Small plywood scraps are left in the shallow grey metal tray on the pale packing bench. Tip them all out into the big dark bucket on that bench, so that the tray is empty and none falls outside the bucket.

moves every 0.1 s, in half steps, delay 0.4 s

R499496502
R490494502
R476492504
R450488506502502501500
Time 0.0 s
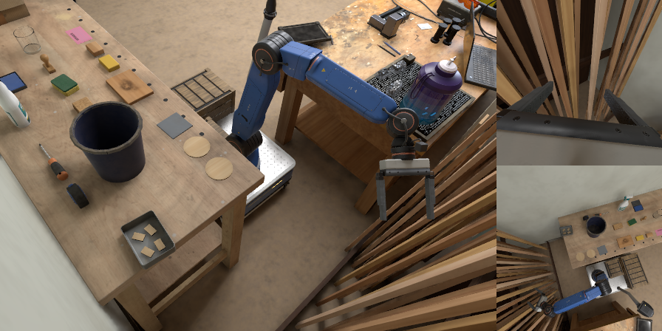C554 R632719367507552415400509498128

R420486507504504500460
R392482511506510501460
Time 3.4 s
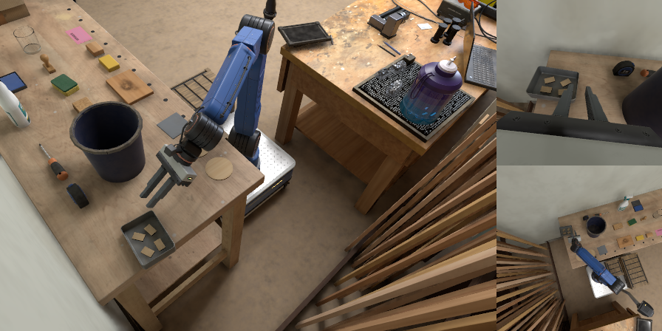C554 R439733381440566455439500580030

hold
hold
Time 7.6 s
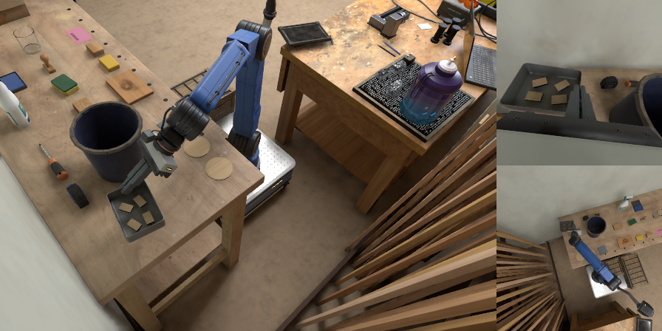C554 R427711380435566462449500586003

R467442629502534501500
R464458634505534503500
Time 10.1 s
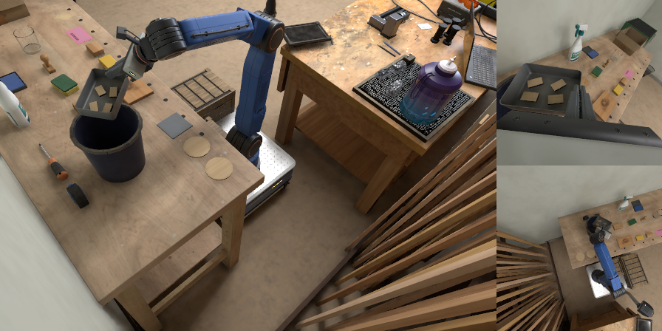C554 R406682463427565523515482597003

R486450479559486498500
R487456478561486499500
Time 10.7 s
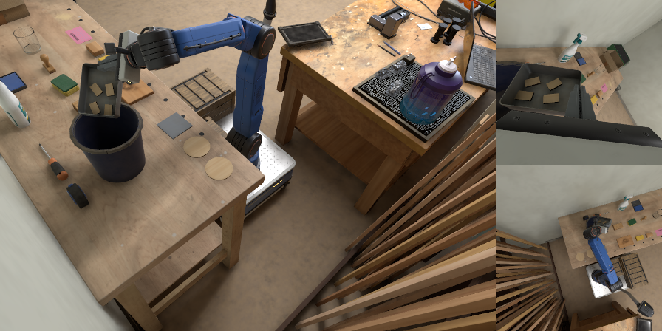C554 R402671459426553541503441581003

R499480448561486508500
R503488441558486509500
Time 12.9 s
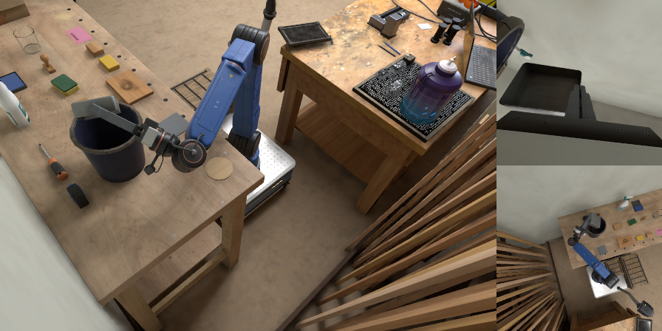C554 R409667413412456518524425438003

R516464481464498487500
R520466474455498482500
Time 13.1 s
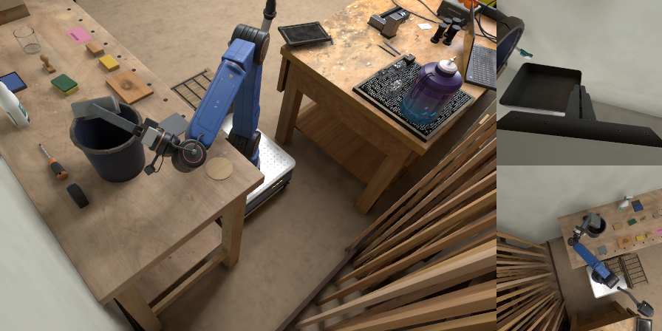C554 R409667413412456518524425438003

R523470471447496480500
R522480469444494479500
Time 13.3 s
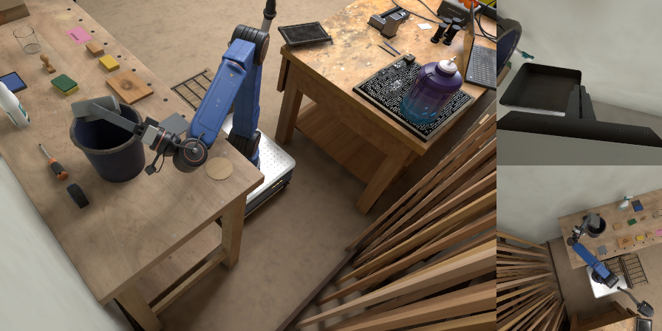C554 R410665412411460520523421443003

R522488469444492477500
R523500467445492475500
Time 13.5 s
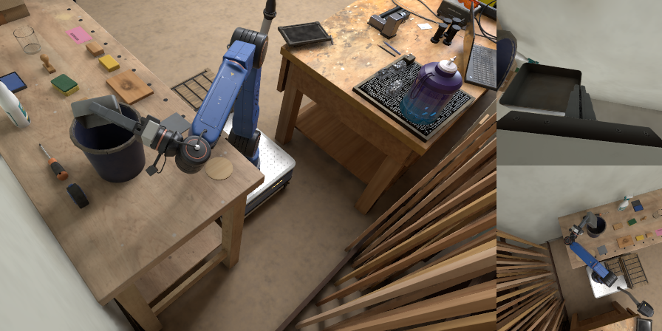C554 R412662409408469525518412455003

R521512466444492474500
R520524465444492474500
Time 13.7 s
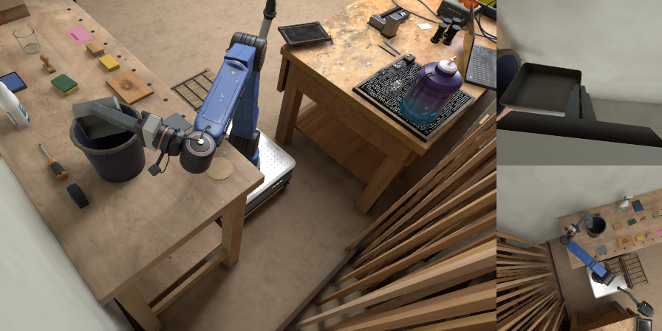C554 R414660406406482529510404475003

R518534464444490472500
R516550463444490470500
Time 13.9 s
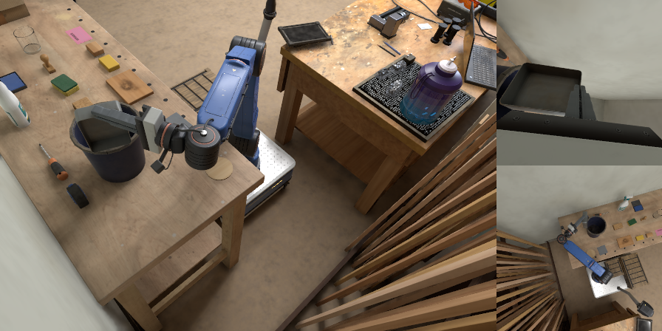C554 R417659402404497528502400495003

R515564465444490470500
R515582465446492469500
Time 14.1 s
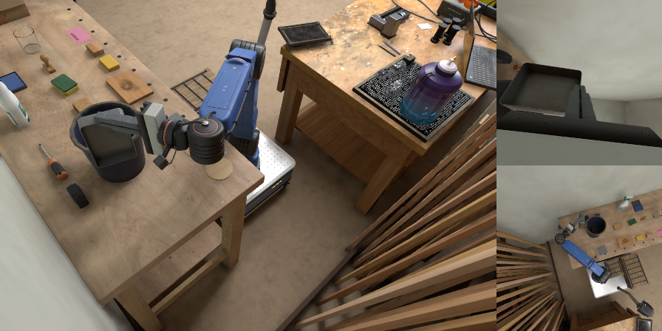C554 R419662398404512525492402516003

R514594467447492467500
R512602468449490468500
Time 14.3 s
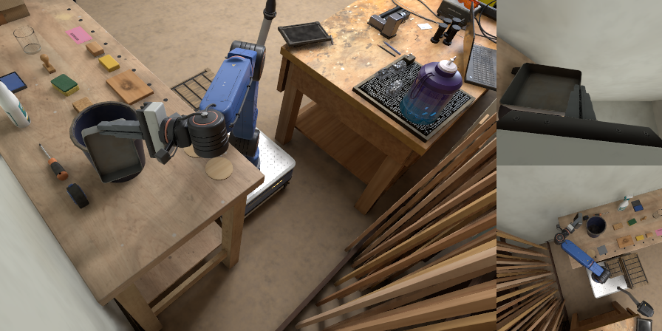C554 R421666393405526517481408535003

R512608472451490469500
R511614474453490468500
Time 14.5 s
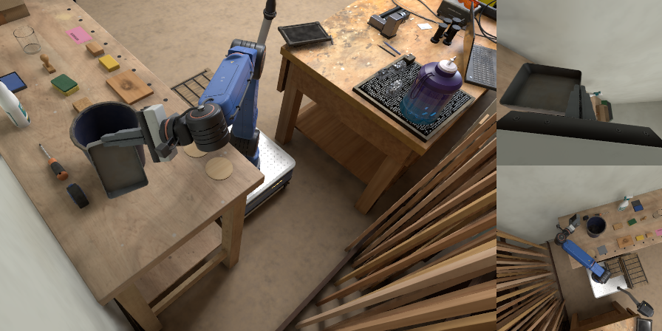C554 R423674389408539508470420553003

R510618476453492468500
R509618478455492469500
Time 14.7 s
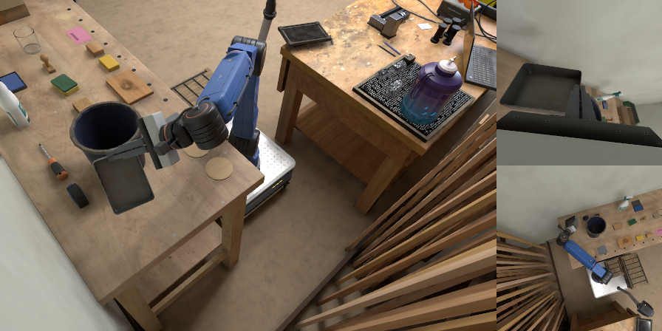C554 R424685385413550497460436566003

R511620479461492471500
R510622480468494475500
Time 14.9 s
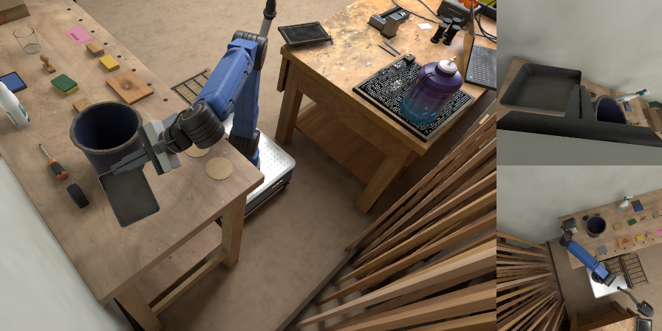C554 R425697381420557485452453574003

R510620485476496481500
R507610490487496489500
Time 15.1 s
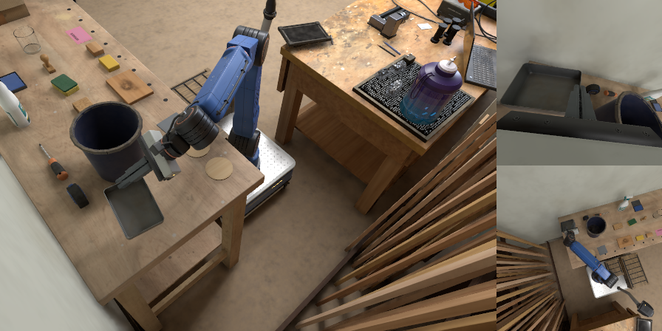C554 R426710378427562472446472579003

R504592496
R503568499499498497500
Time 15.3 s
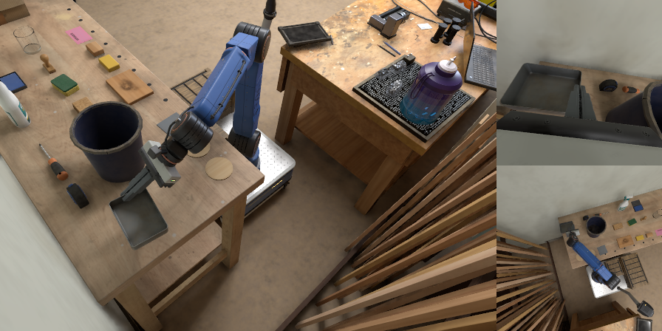C554 R428723376434565462442488581003

R504544502
R501522503
